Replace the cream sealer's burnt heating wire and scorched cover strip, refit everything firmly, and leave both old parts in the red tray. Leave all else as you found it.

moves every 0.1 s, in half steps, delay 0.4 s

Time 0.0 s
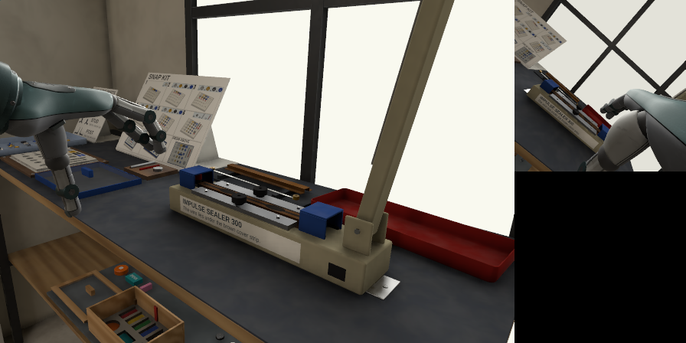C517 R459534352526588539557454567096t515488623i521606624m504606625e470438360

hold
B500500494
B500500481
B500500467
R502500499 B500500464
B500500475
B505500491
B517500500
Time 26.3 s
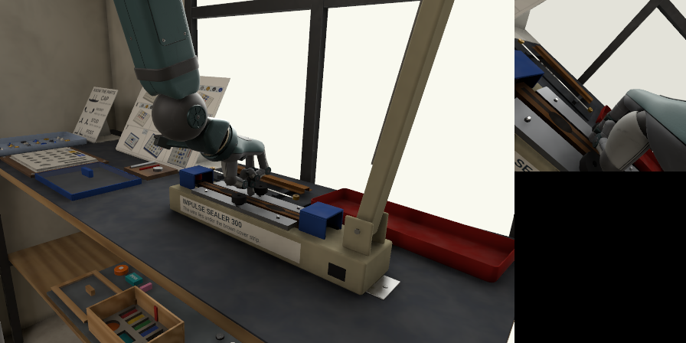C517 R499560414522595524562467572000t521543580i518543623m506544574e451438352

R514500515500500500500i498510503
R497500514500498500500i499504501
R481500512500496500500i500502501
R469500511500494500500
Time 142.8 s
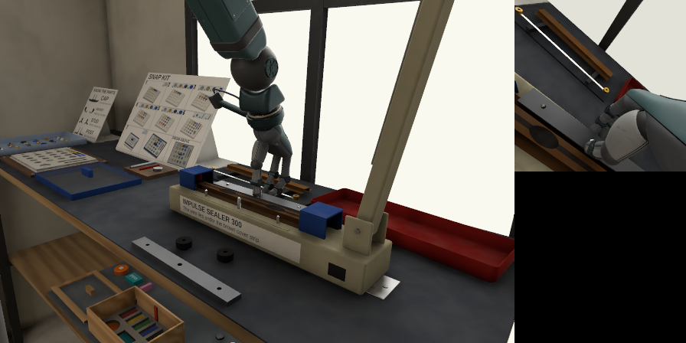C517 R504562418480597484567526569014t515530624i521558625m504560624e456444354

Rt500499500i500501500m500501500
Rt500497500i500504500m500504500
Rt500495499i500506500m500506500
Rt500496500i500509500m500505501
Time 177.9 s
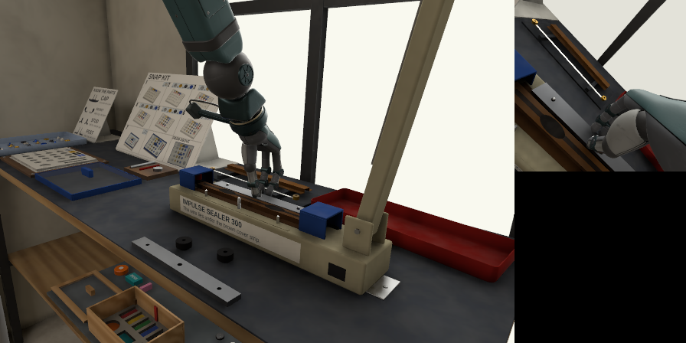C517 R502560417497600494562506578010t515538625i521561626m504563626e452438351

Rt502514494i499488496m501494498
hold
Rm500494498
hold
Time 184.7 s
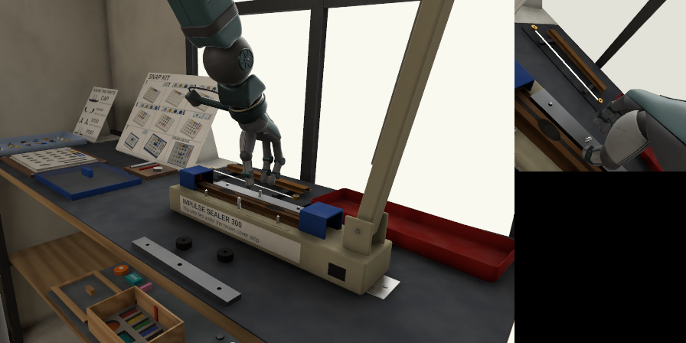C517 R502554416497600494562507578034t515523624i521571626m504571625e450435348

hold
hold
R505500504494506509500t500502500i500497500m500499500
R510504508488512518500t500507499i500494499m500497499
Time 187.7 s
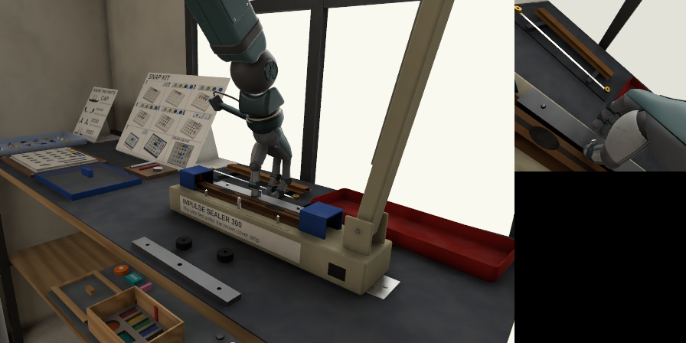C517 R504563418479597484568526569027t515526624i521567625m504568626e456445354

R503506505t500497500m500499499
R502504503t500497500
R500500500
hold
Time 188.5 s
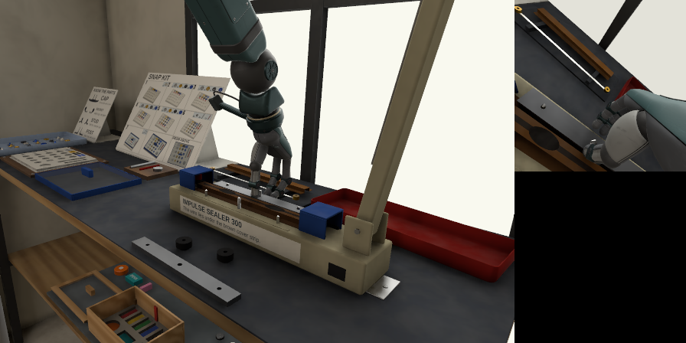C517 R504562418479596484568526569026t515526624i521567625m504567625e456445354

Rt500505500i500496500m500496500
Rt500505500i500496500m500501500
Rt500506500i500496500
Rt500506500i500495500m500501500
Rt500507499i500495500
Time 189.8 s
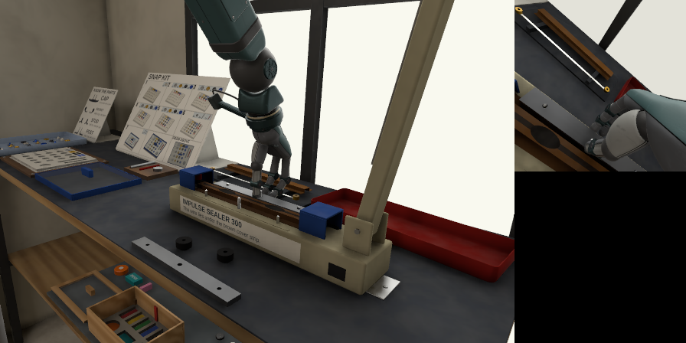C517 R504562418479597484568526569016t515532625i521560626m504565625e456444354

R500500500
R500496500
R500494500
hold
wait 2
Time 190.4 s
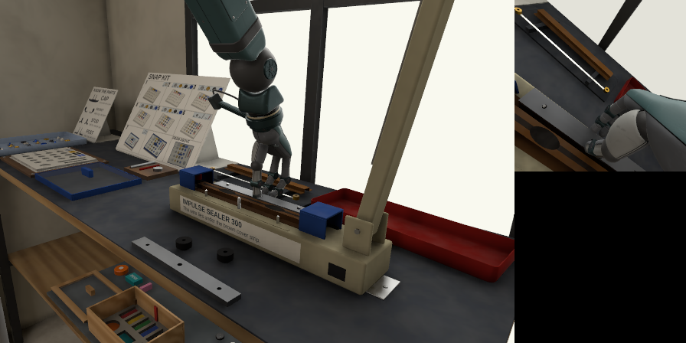C517 R504562418479597484568526569015t515532625i521559626m504564625e456444354

hold
R500498500
R499496498
hold
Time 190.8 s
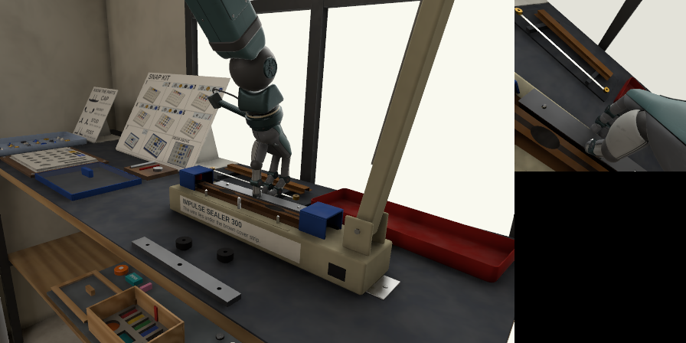C517 R504562418479597484568526569013t515532625i521559626m504562624e456444354

hold
R500498500
R500496500
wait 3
R502498503
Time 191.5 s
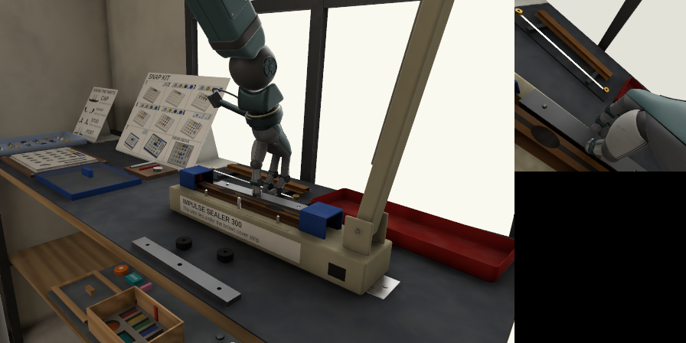C517 R504561418479597484568526569013t515532625i521559626m504562624e456443354

R503498505
hold
R502496503
R502494503
R502492503
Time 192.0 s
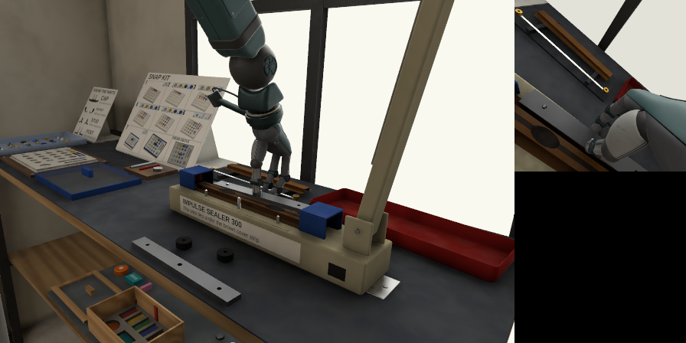C517 R504561418479597484568526569013t515532625i521559626m504562624e455443354

hold
hold
hold
hold
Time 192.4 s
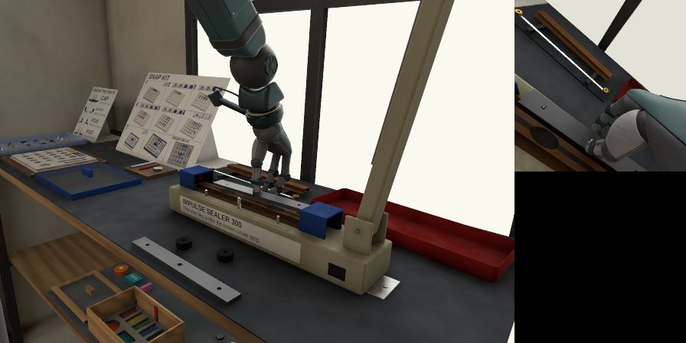C517 R504561418479596484568526569013t515532625i521558626m504562624e456444354

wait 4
R501496502
hold
hold
hold
R499500498
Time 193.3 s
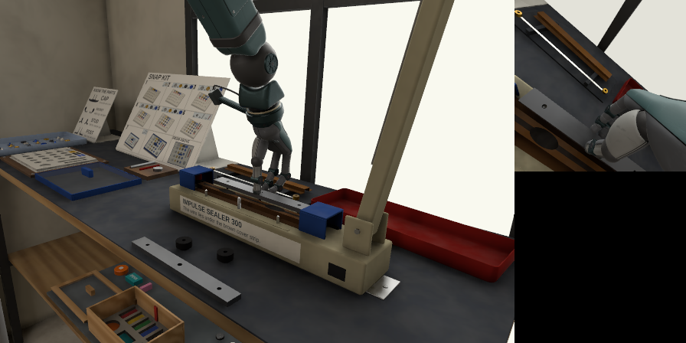C517 R504560418479596484568526569013t515532625i521559626m504562624e455443354

R495500496
R495498496
hold
hold
R499498498
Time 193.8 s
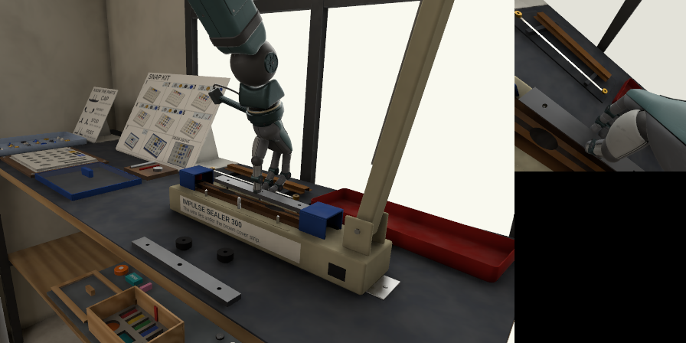C517 R504560418479597484568526569013t515532625i521559626m504562624e455443353

R500496500
R501494502
R501494502
R501494502
R501492502
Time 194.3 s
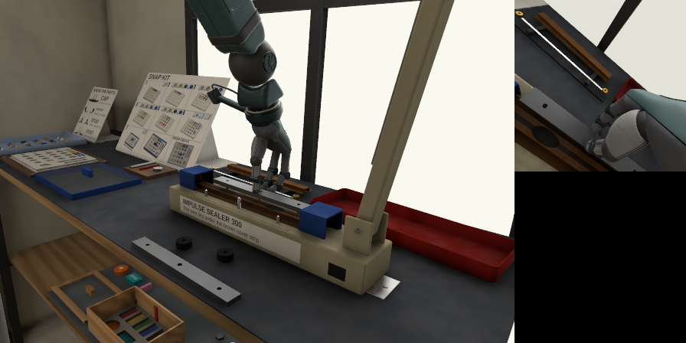C517 R503559418479597484568526569013t515533625i521559626m504562624e455442353

R500492500
hold
hold
hold
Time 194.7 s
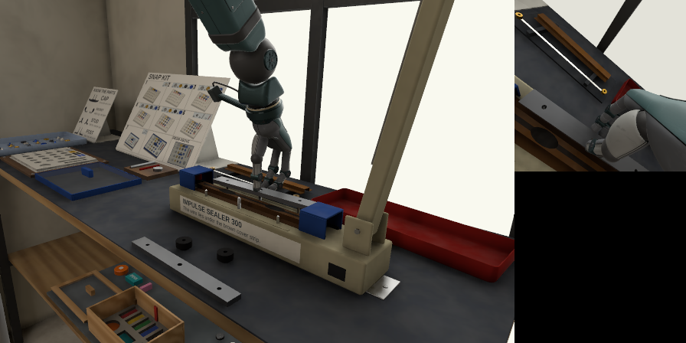C517 R504558418479597484568526569013t514533625i521559626m504562624e455442353

R500502500
R500504500
R500504500
R500504500t504513496i500491497m500498499
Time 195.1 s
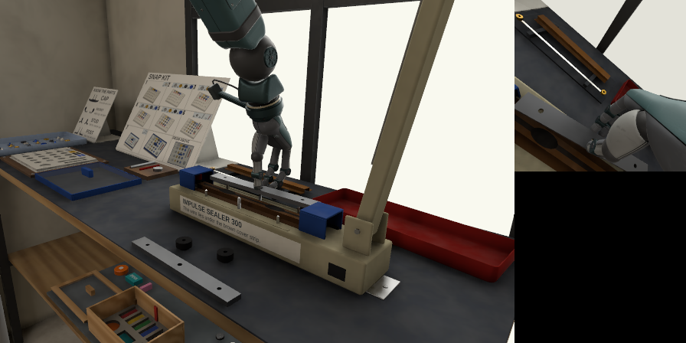C517 R504558418479597484568526569013t513533625i521559626m504563625e455442353

hold
hold
R502500499
hold
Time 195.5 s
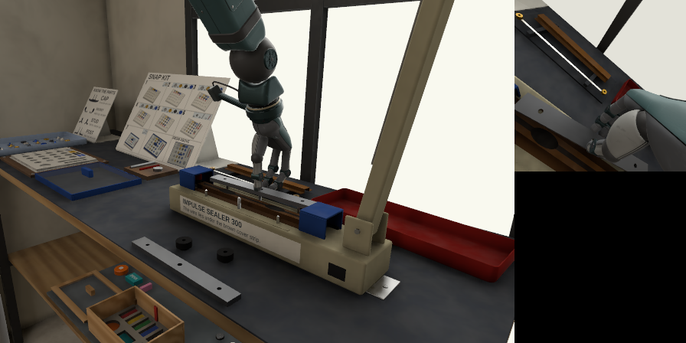C517 R504558418479597484568526569013t513533625i521559626m504563625e455442353

hold
hold
Rt502507499i499496499m500499500
Rt499500500i500499500m500499500
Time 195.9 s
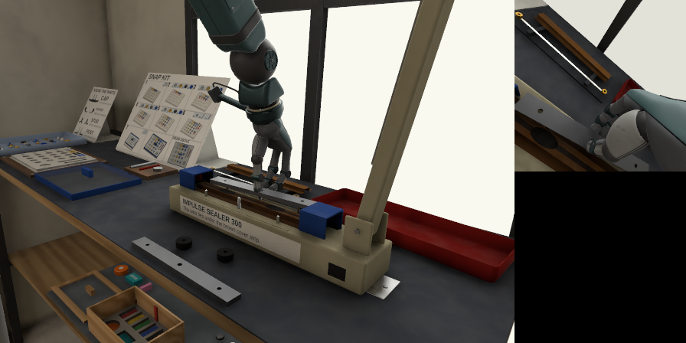C517 R504559418479597484568526569013t514533625i522559626m504563624e455442353

Rt500498500i500502500m500502500
Rt500495500i500504500m500505500
R500500500t501489499i500513499m500511500
Rt501489500i500513500
Ri500509500m500505501
Rt501497500
hold
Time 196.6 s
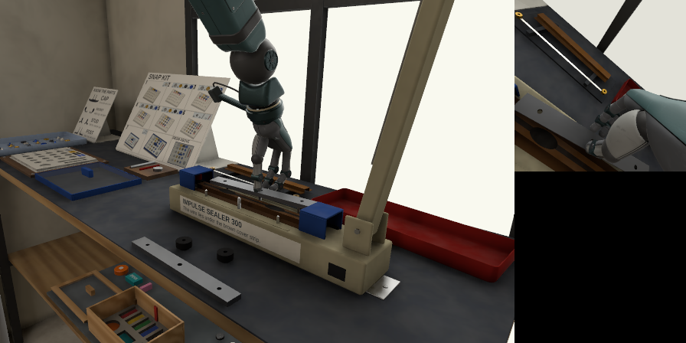C517 R504559418479597484568526569016t514531625i522561626m504564624e455442353

hold
hold
hold
hold
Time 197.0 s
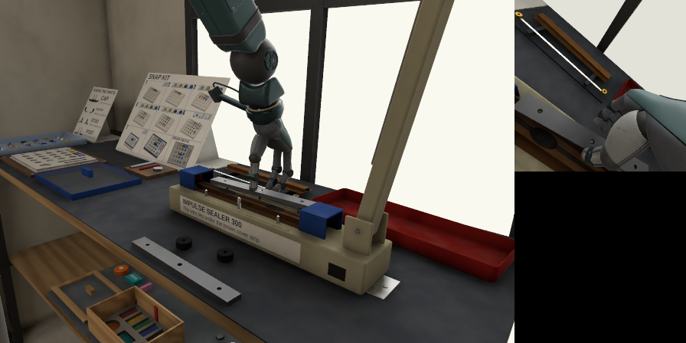C517 R504559418479597484568526569037t515521625i522573626m504573625e455442353

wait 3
R499500498501498497500
R497498499502494496500
R496496498503492493500
R495496496506492491500
R495496496505492490500
R496498498505490490500
R496498498503490491500
R498498497503490491500
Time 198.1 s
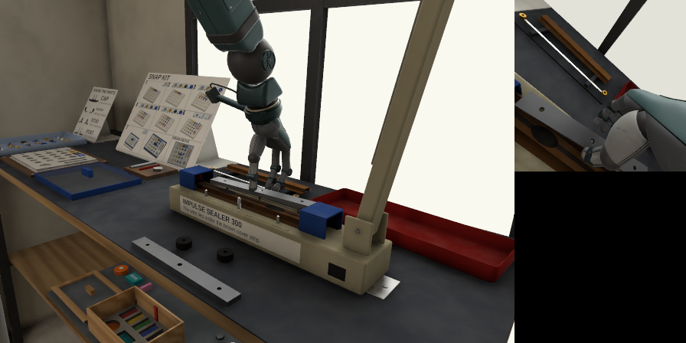C517 R504559418483597485566523572037t515521625i522573626m504573625e454441353

R497498495505492490500
R496496498505492490500
R496500498503492491500
R496508498503494493500
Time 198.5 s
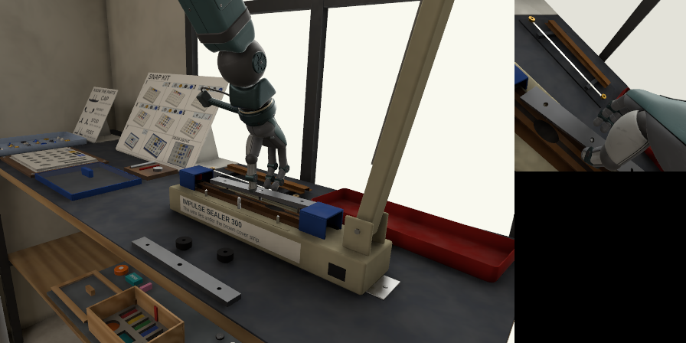C517 R503558417490599487563516576037t515521625i522573626m504573625e453439351

R499512498
R500516500
R500514500
hold
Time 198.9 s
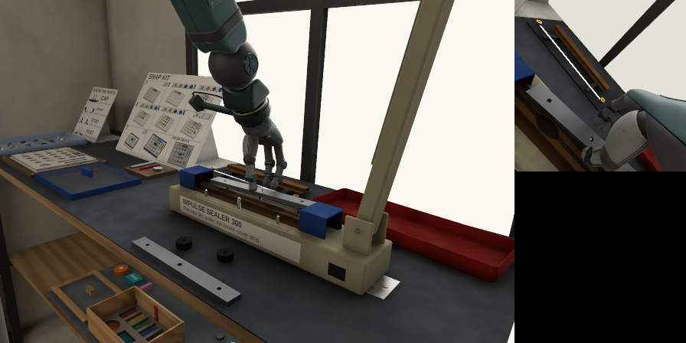C517 R503558417499600490558509581037t515521625i522573626m504573625e452438350

hold
Rt500506500i499494500m500495500
hold
Rt500506500i500494500m500495500
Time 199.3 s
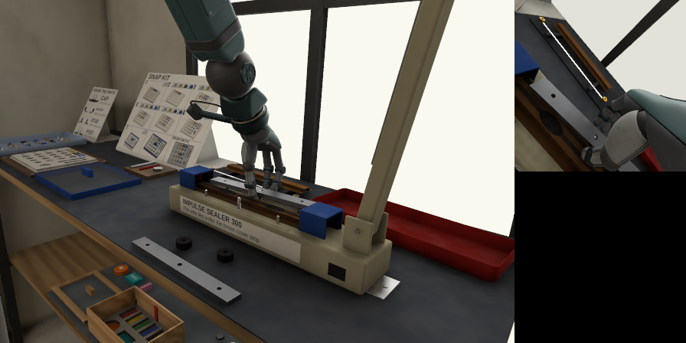C517 R503560417500600491557507582037t515521625i522573626m504573625e453439351

Rt500506500i500494500m500495500
Rt500506500i500494500m500495500
Rt500506500i500499500m500494500
Rt500503499i500497499m500499499
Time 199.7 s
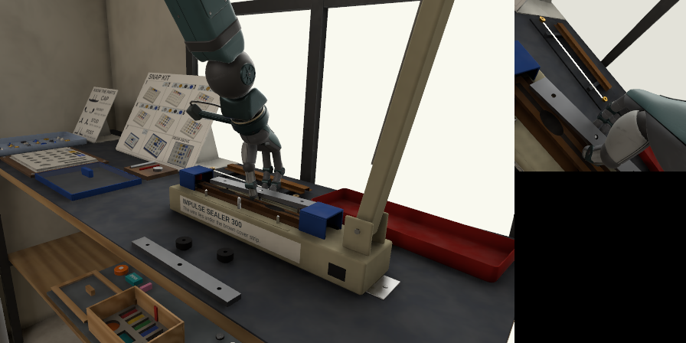C517 R503560417500600491557507582029t515524625i521568626m504569625e453439351

Rt501509498i500493498m500498499
Rt501515496i500489497m500496498
Rt502519494i499488496m500495498
hold
Rt502518495i499488496m501494498
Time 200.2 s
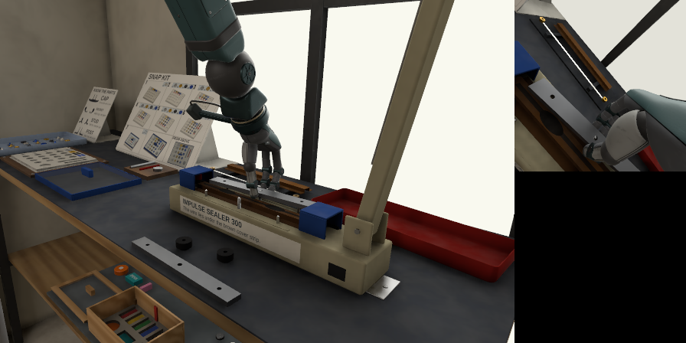C517 R503560417500600491557507582023t515526625i521565626m504565626e453439351

hold
hold
R500496500
R500490500
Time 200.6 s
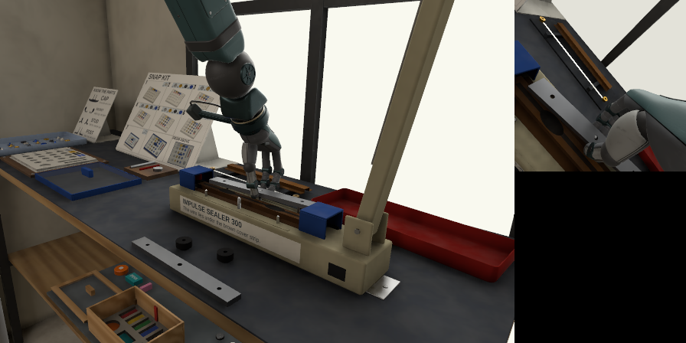C517 R503560417500600491557507582021t515528624i521563626m504564625e453439351

R500486500
R500486500
R500486500
R500484500
R500484500
R500486500
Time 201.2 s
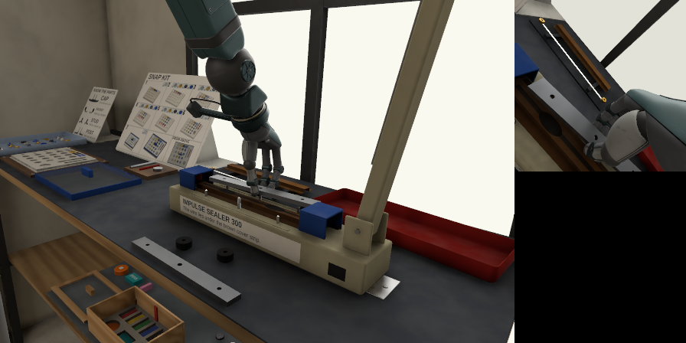C517 R503559417500600491557507582021t515528624i521563626m505564625e452438351

hold
hold
hold
R500490500
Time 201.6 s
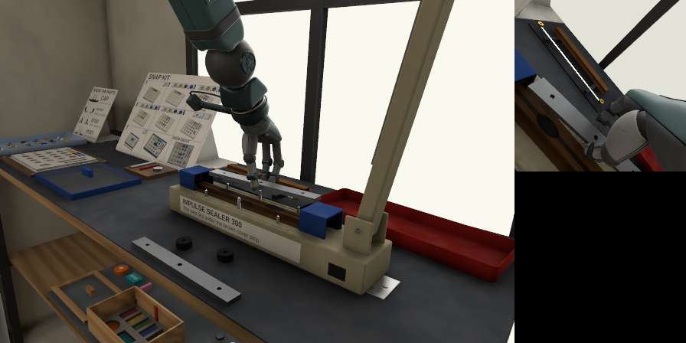C517 R503556417500600491557507582021t515528624i521563626m505564625e451436350

R499482498
R495476489
R489476479
R481484463
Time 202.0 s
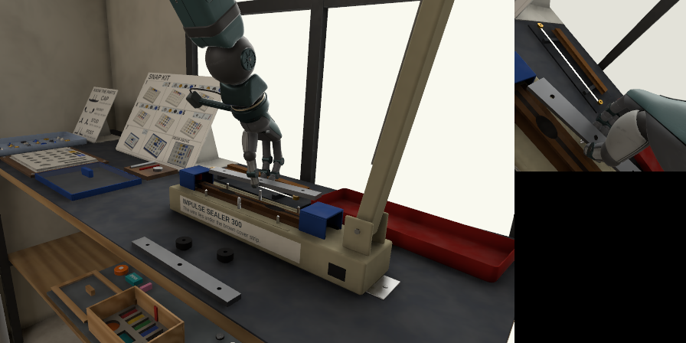C517 R503555417500600491557507582021t515528624i521563626m505564625e451436349

R473494446500502500500
R466500436500504500500
R465500435
R465500435498504501500
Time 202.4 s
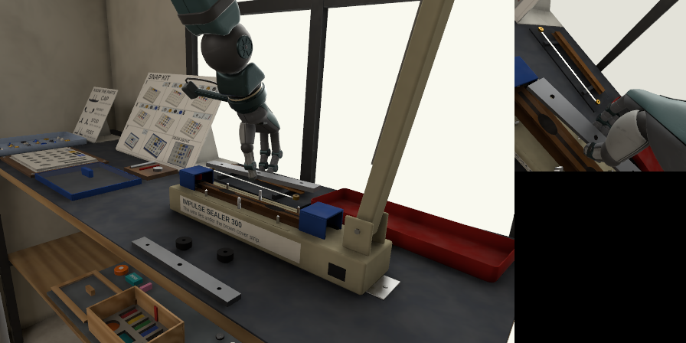C517 R501551414500600491558507581021t515528624i521563626m505564625e449433347

R468500435498504501500
R468500435500504500500
R465498435500504500500
R465498435498504501500
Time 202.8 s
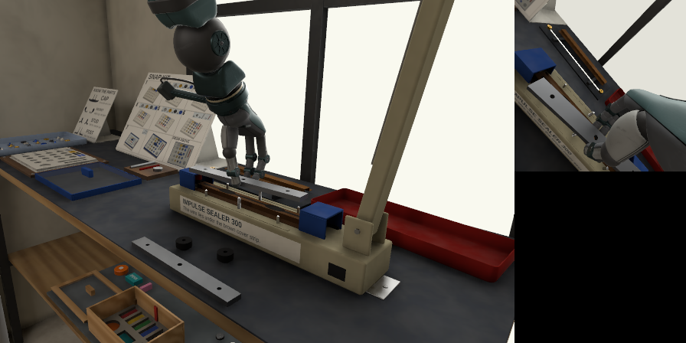C517 R494550400501600492559506580021t515528624i521563626m505564625e445426340

R467500433498506501500
R468500435498506501500
R469500441498506501500
R475500450
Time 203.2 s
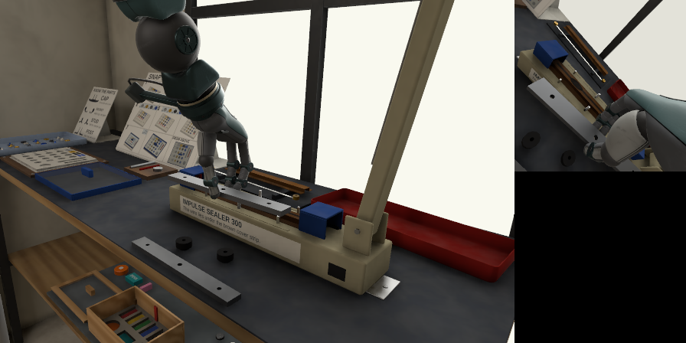C517 R486550387500600492562506578021t515528624i521563626m505564625e441421333

R483500463500504500500
R491500479500502500500
hold
hold
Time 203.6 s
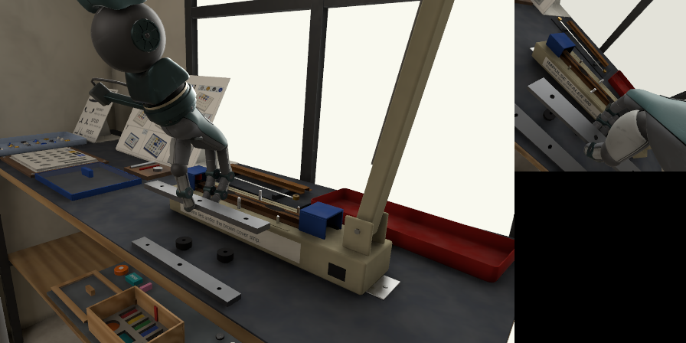C517 R480550374499600491565507576021t515528624i521563626m505564625e437417327

hold
R500498500 B503500500
B511500500
B523500500
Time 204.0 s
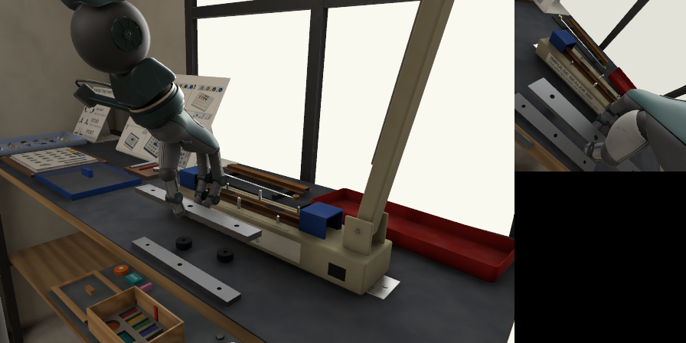C517 R478551370500600491566507575021t515528624i521563626m505564625e435416325

B536500500
B547500500
B555500500
B561500500
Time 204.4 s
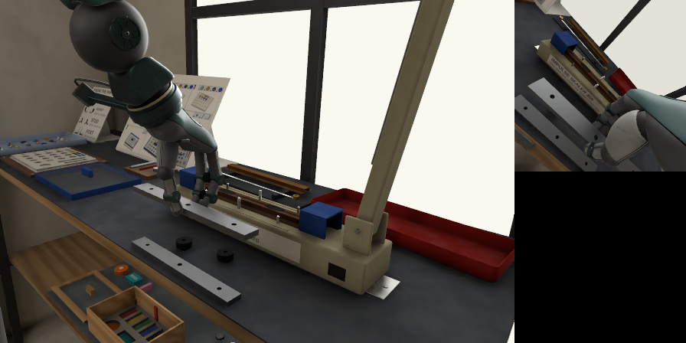C517 R476550372499600491566507575021t515528624i521563626m505564625e434416326

Rt503517495 B565500500
B566500500
B565500500
B562500500
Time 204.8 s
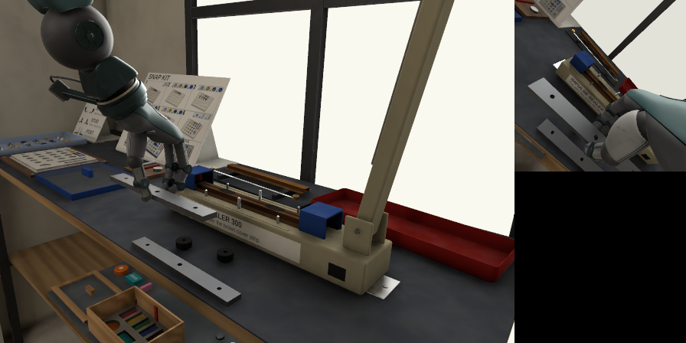C517 R460550386499600491566507575021t515528624i521563626m505564625e420416338

B556500500
B547500500
B536500500
B525500500
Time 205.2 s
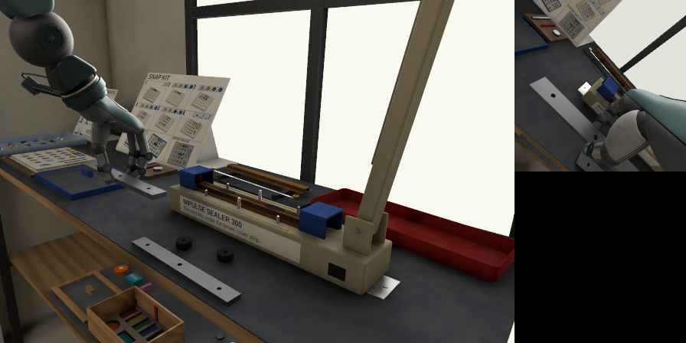C517 R439550404500600491566507575021t516528625i521563626m505564625e400416356

B513500500
hold
hold
hold
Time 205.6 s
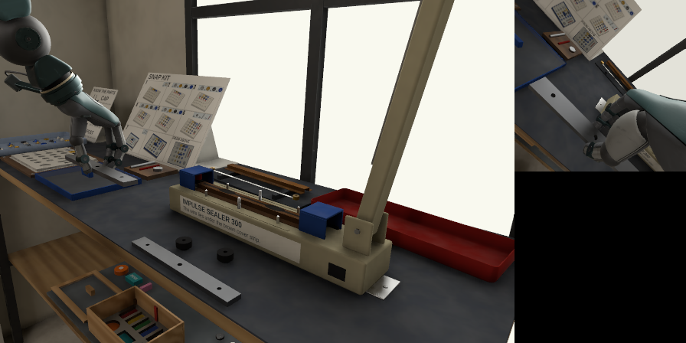C517 R426550416500600491566507575021t516528625i521563626m505564625e384416370

hold
hold
hold
R500518500
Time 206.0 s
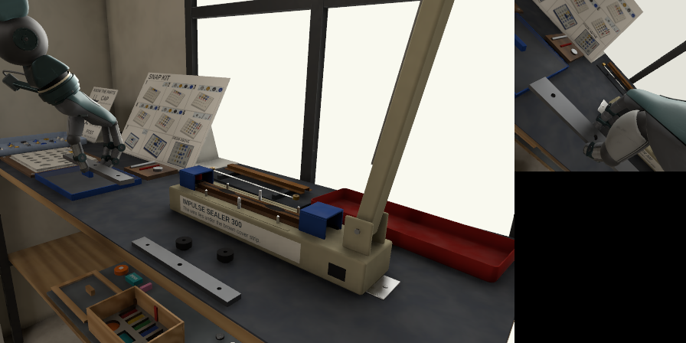C517 R424550417499600491566507575021t516528625i521563626m505564625e382416372

R498540501
R499560503
R499568503
R498572501
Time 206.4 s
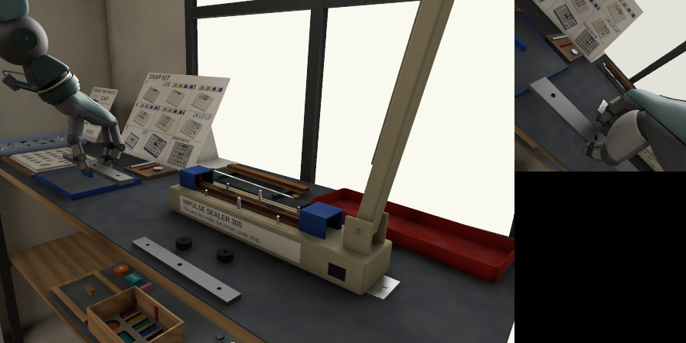C517 R424551418500600491566507575021t516528625i521563626m505564625e382416372

R500568500
R500556500
R500542500
R500528500
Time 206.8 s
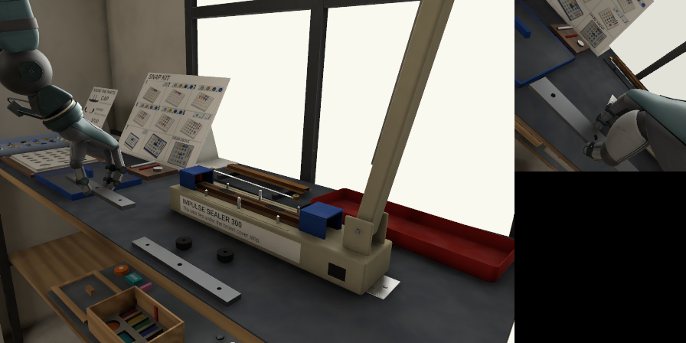C517 R424564418499600491566507575021t516528625i521563626m505564625e391423381

R500520500
hold
R499506498t501518495i500490497
hold
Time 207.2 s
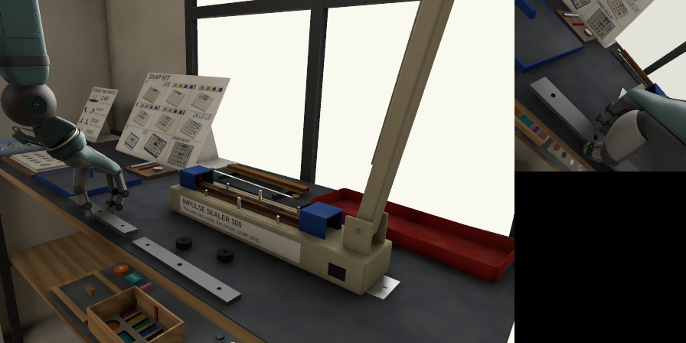C517 R424575418499600491566507575021t516528625i521563626m505564625e400432390

hold
R499502498t501509498i500495499m500497499
R497500499t501500500i499500500m500499500
Rt501498500i500502500m500502500
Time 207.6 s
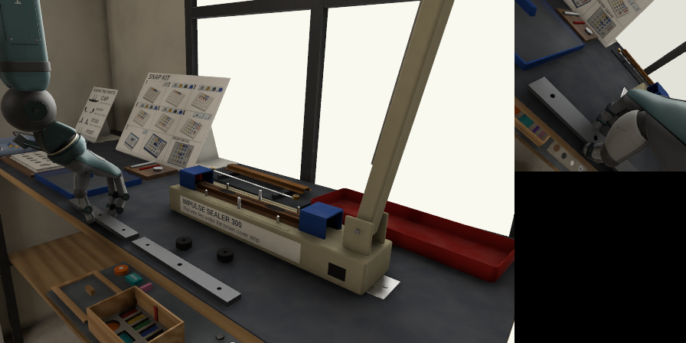C517 R424576418500600492566506575021t515527625i521562625m505563625e401434391

R499500498t500496500i500504500m500504500
Rt500496500i500507500m500508500
Ri500508500m500506500
Rt500499500i500508501
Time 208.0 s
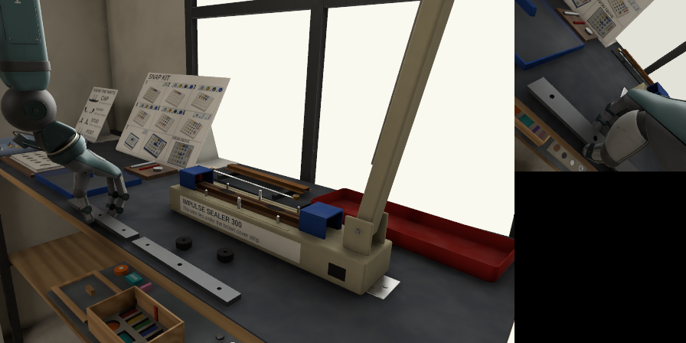C517 R424576418500600492566506575023t515525625i521563625m505564625e401434391

Rt500501500i500507501
R500498500
R500482500
R500460500i500502500
